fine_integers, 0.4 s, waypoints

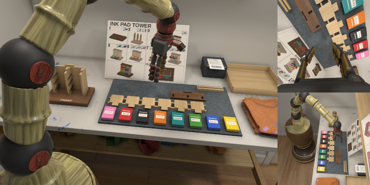R 651 -117 130, 6 9 -99, -100 8 -5, 66. Base. Camera -203 -417 662, 74 34 -58, 43 -90 3
65081,-11668,13019,-20581,22262,428,6589,0,0,0

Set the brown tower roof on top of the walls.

70931,-24711,6429,-25429,18337,84,6589,-3,0,0
